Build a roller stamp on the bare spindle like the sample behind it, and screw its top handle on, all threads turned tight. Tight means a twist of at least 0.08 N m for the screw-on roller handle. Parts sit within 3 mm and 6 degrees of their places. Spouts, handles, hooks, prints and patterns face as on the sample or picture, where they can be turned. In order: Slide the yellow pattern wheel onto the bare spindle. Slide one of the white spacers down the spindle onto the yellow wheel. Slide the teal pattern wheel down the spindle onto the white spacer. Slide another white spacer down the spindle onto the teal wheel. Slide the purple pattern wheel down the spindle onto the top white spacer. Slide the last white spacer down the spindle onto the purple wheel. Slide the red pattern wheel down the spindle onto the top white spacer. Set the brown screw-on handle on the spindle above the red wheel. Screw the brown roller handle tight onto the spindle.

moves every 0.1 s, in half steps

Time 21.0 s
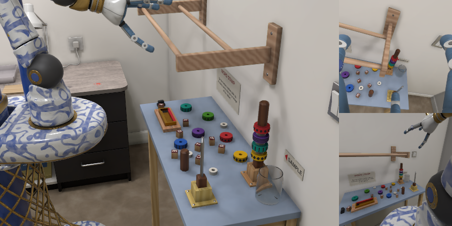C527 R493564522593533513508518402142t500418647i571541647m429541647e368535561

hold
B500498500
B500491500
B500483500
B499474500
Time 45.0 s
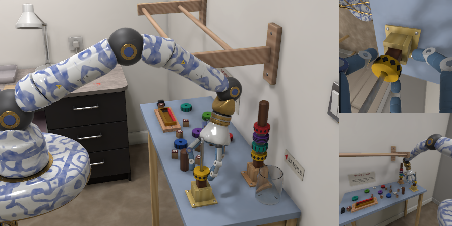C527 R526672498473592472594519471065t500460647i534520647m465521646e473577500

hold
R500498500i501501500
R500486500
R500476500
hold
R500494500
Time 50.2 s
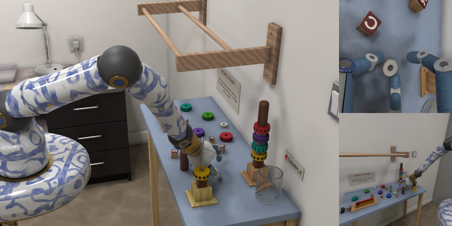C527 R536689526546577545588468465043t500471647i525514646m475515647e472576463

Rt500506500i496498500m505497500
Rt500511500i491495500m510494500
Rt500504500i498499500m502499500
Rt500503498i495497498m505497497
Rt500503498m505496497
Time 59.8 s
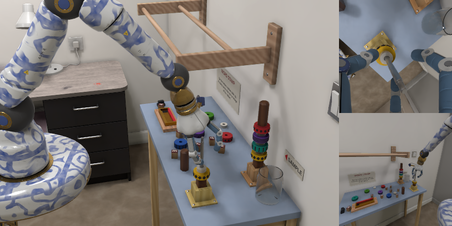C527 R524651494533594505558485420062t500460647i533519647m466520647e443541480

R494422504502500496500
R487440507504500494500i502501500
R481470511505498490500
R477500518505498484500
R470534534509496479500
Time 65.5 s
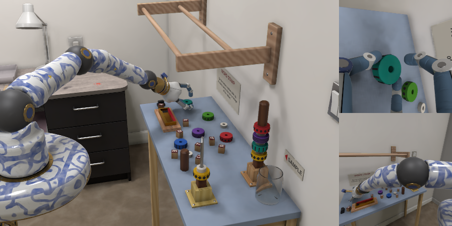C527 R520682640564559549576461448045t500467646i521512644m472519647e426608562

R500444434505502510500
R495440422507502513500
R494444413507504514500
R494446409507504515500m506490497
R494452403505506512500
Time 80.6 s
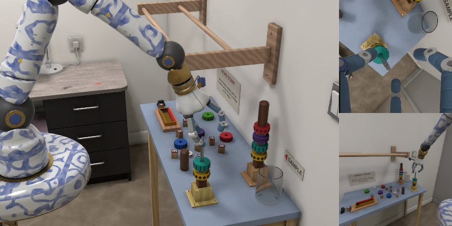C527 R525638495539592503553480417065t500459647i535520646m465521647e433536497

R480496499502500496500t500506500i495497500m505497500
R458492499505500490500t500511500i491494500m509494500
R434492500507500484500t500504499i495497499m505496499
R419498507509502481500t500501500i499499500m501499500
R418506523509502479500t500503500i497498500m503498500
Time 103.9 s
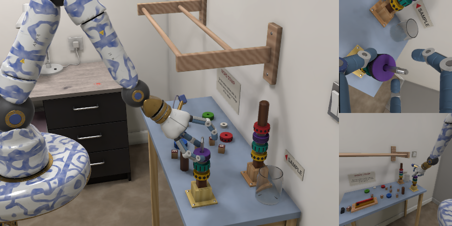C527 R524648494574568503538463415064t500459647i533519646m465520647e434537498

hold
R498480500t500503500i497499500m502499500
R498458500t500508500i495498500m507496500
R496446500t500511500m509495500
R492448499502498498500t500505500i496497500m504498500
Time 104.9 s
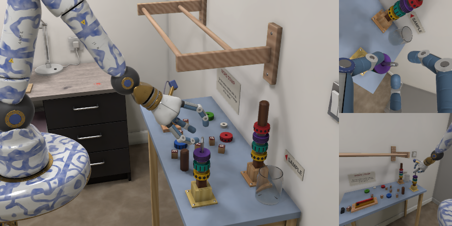C527 R519637496575566508540464416043t500471646i526515646m475515646e422532492

R489524551504490498500t500499500i500500501m499500500
R501524570504492500500i501500501
R510524587506490500500t500498501i502501501m498501501
R518526595506490500500
R524530594506490500500
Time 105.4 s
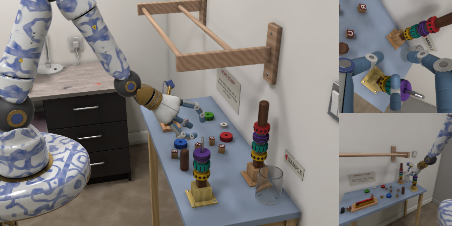C527 R519645517574564518548468418043t500470647i526515647m475515646e429536500

R530534590506490500500e541534551
R532536588506488500500e543538551
R534536590504488500500
R534538588504490500500
R534536588504490500500
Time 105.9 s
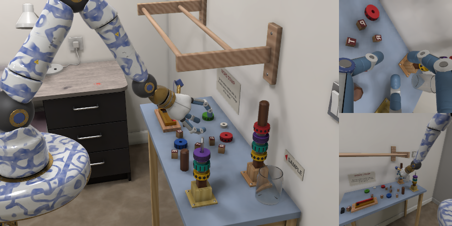C527 R528655543571564528556472422044t500470647i526515647m474515646e440546514

R534534586504490500500
R534536590502492498500
R534536588500492496500
R532536590498492496500
R532536588496494496500
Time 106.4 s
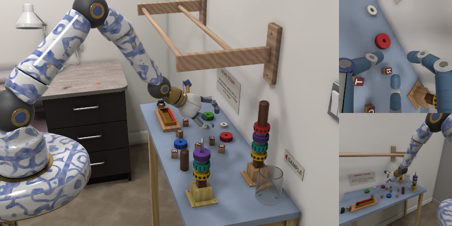C527 R537665567570563534561472426044t500470647i526515647m474515646e448560527

R532536590494496494500
R532534592495496492500e487578577
R532534590495498490500
R532536588493498489500
R535540580493500491500
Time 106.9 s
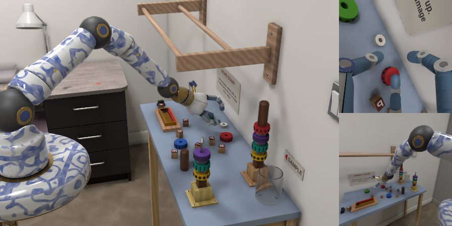C527 R546675592573560533562464430044t500470647i526515647m474515646e445583546

R536544569495500492500
R529540544
R523532522
R514516505
hold
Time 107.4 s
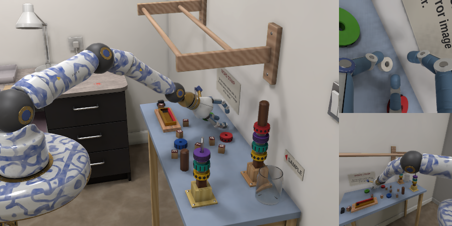C527 R552685603575559531560460431044t500470647i526515647m474515646e445603553

hold
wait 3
R502498498
hold
hold
hold
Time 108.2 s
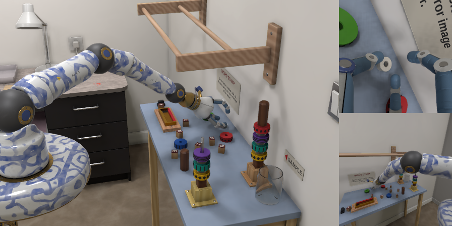C527 R553684603575559531560460431044t500470647i526515647m474515646e445603552

R506510500
R510520501
R512522503
R512518505
R508510503
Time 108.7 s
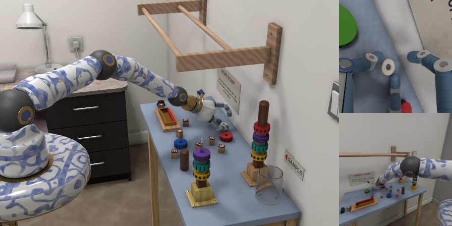C527 R555689603575559531560460431044t500470647i526515647m474515646e447609552

R502504500
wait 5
R498500500
hold
hold
Rt500499500
hold
Rt500506500i495497500m504498500
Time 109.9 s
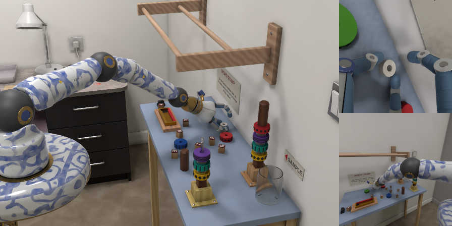C527 R555689603575559531560460431043t500470647i526515647m474515646e447610552

Rt500511500i490494500m509495500
Rt500503499i496498499m503498499
Rt500504498i494496497m506496498
hold
Rt500506499i495497499m506496499
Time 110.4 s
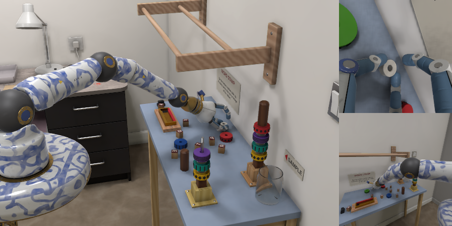C527 R555689603575559531560460431028t500477646i517510645m480512646e447610552

R500490498
R498474496m504495498
R493458484500500502500
R484452463502500504500m504494498
R474448442504500506500
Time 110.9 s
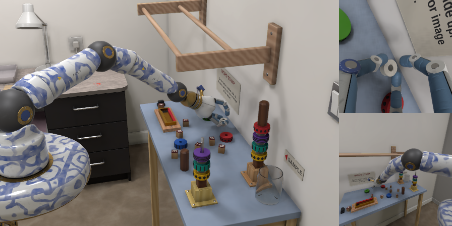C527 R554682599574559531560461431025t500478647i514508645m481513646e447598550

R465448427505498508500
R459448417505498508500
R458450413505500508500
R456454413503502508500e498408434
R456458411504502506500e490418435
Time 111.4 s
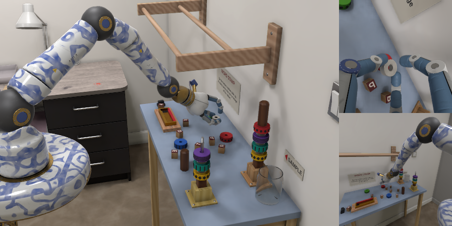C527 R543668577571562535563468429025t500478647i514508645m480513647e450568533

R456460409504502504500m504493498
R458458407502504504500
R458458407500506502500
R456460407498506502500
R456460409498506500500
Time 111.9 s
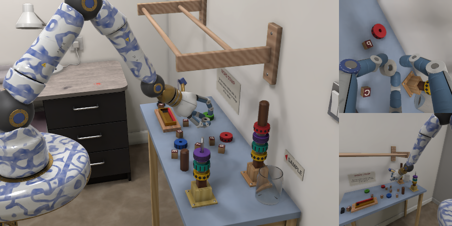C527 R531657553571562533561470426025t500477647i514508645m480512647e444550516

R456458407498508498500
R458458407496508498500
R460460409496508496500e449458458
R460458407496510496500e445460456
R462452409496510496500e441460448
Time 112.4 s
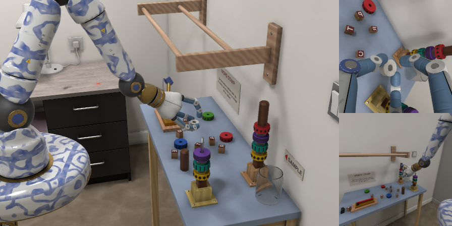C527 R519645528575560527554466423025t500477647i514508645m480512647e431537502

R468450408498508496500e440464444
R474448406498510496500
R490450409496512498500
R510456412496512498500
R529470424494512498500
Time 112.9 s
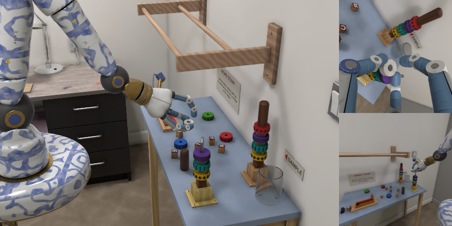C527 R515632504579558519546463420025t500477647i514508645m480512647e417530489

R542486441494512500500
R539502462494510500500
R523516480
R509518493
R502510498500502500500
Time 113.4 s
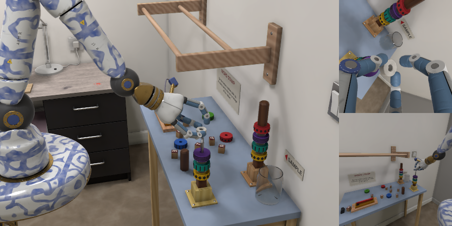C527 R522633494580558511541460418025t500477647i514508645m480512647e422532489

hold
hold
hold
R502500500
R504502500502500502500
R504504500
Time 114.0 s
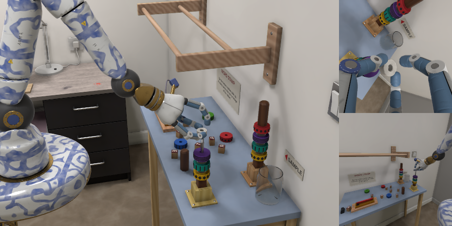C527 R523633494580559511540460418025t500477647i514508645m480512647e423532490

R502506500500500502500
R500508500
R500510500
R500510498
R500510498
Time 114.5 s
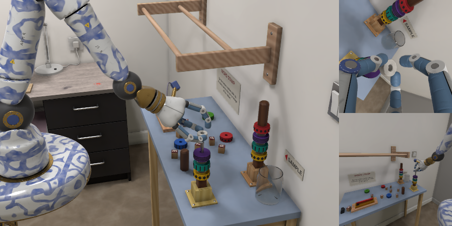C527 R523636494580559511541461418025t500477647i514508645m480512647e425533490

R500510500
R500510500
R500510500
R500510500
R500510500
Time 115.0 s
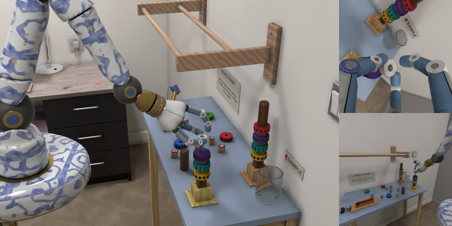C527 R523638494580559511541461418025t500477647i514508645m480512647e428534491

R500510500
R500508500
hold
hold
hold
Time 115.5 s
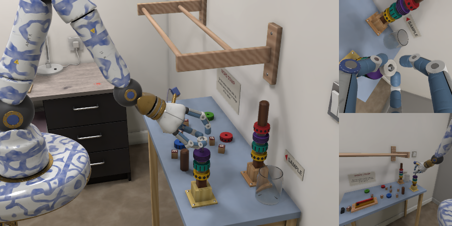C527 R523640494580559511541461418025t500477647i514508645m480512647e429534492

R500508500
R500518500
R500522500
R500524500
R498522500
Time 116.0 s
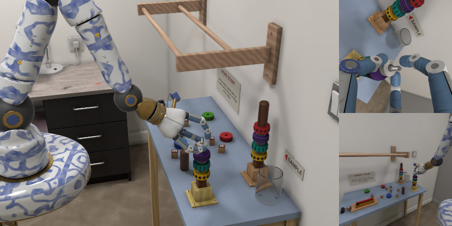C527 R523645494580559511541461418025t500477647i514508645m480512647e434537494

R500514500
R500506500
hold
R500500500500500502500
hold
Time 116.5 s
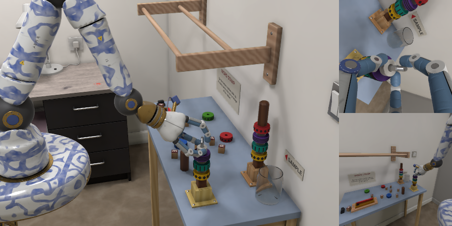C527 R523647494579560511541461418025t500477647i514508645m480512647e436538494

hold
R500498500t500503499m503495498
Rt500501500m501498500
Rt500499500m499500500
Rt500499500i501501500m499501500
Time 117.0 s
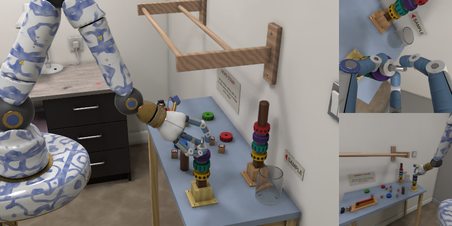C527 R523647494579560511541461418027t500476647i514508645m479512647e435537494

Rt500498499i502501500m498501499
Rt500498499i503502500
Rt500496500i507504501m496502500
Ri507504501
Ri506504501m499501500
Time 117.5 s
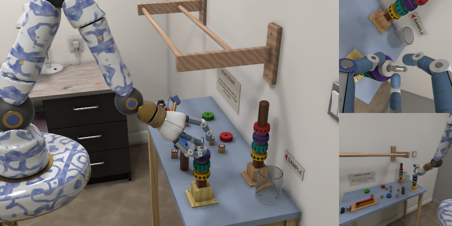C527 R523647494579560511541461418037t500472647i520511645m475514647e435537494

R500498500t500498500i505503501m499500500
R498480500t500493500i509505501m494503500
R496458500t500488500i512507501m489506500
R490446503t500488500i511506500m490506500
R483448509500498502500t500493500
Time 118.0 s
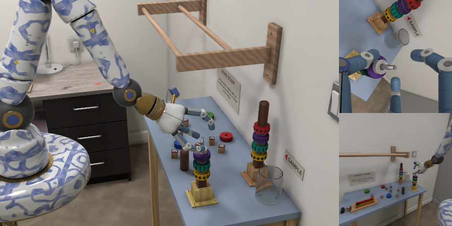C527 R522639495579560511541461418061t500461647i533519647m467519647e428534491

R469464516498498504500i504502500
R458486525498498506500
R463508544498496506500
R474524562500496506500
R497534580504496504500
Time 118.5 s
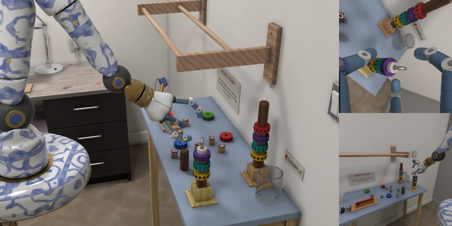C527 R513637504576564512545462419067t500458647i536521647m464521647e419531491

R518538587506494504500
R534540590508494505500e554528560
R538540589508496503500
R542542589508498501500
R544544585508498501500
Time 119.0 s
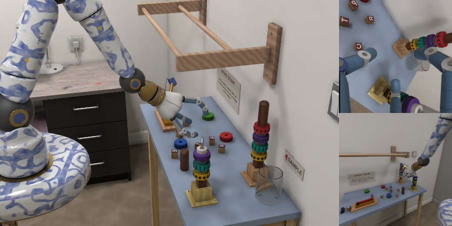C527 R521648529573565519549468419067t500458647i536521647m464521647e432539507

R547546583506498500500
R545548581504500498500
R545548583
R545546583498502496500
R545546583496504496500
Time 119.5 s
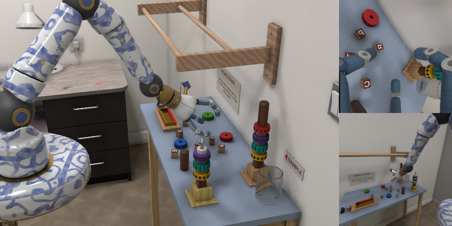C527 R534661551574565520548470418067t500458647i536521647m464521647e443554525

R544546585494504494500
R544546585492506493500
R543544583492506493500
R543546577492504493500
R542546561494504494500
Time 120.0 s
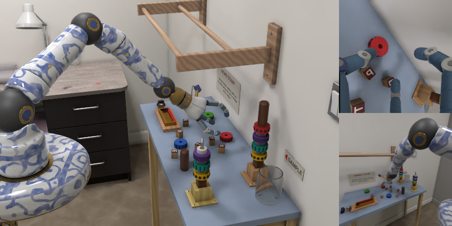C527 R545674573577563512543463418067t500458647i536521647m464521647e438581550

R534542538496502496500
R525534518
R516518503
hold
hold
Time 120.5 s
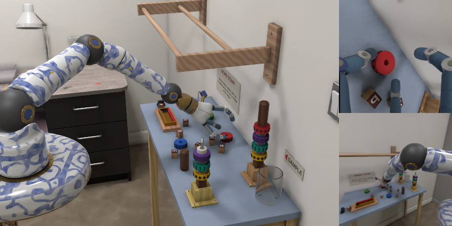C527 R551682579578562510542461418067t500458647i536521647m464521647e437597556

hold
hold
R500500500
R504508500
R512520501
R518528501
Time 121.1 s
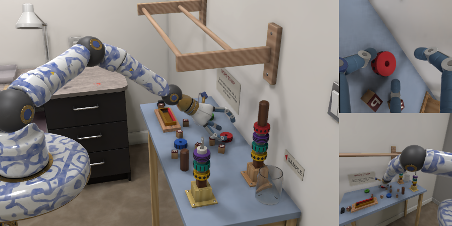C527 R552684579578561510542461418067t500458647i536521647m464521647e438599556

R518528501
R512520501
hold
hold
Rt500499500
hold
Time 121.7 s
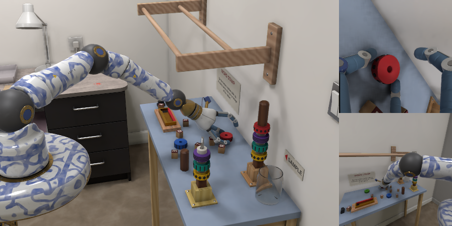C527 R555688579578561510542461418067t500459647i536521647m464521647e440604556

Rt500506500i495497500m505497500
Rt500511500i490495500m510494500
Rt500511500i490494500m510494500
Rt500503499i495497499m505497499
Rt500505498i495497498m508494497
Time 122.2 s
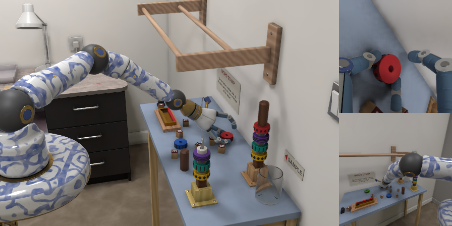C527 R555688579578561510542461418051t500466647i527515646m470519647e440605556

Ri496498498
R500488500t500509498i494497498m508492497
R500468498
R497452486m507491497
R494442468504498498500m507490497
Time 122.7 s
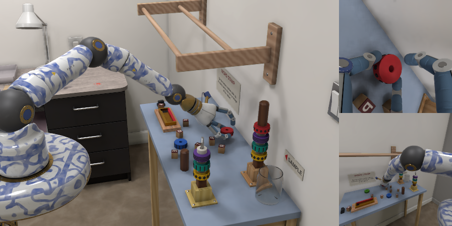C527 R554681577578561511542461418045t500467647i521512644m472519647e440598555

R490440443506498498500e532386444
R483444423506496498500e539382422
R478452414508494499500m506489497e542392407
R480454410508494499500e539406400
R480456406506494498500e529422402
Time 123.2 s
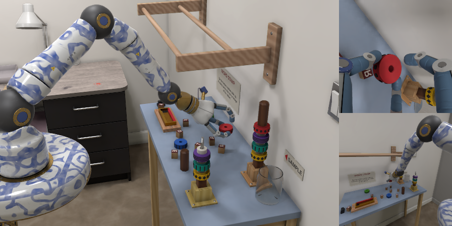C527 R550667556580558518544465417045t500466647i521512644m472519647e450569534

R482458407506496498500
R486458405504498500500
R490456403502498502500
R496458404502498504500
R501458402500500506500
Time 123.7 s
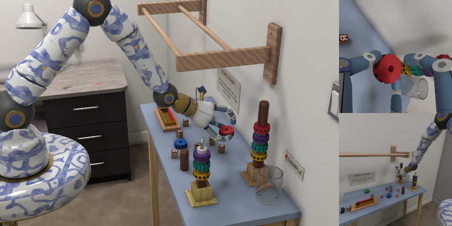C527 R547655530579558522547467418045t500466647i521512644m471519647e452553510

R504456404497500508500
R504452406497502508500
R498448410497502508500m506489497
R490442417497504508500
R479434424496504506500
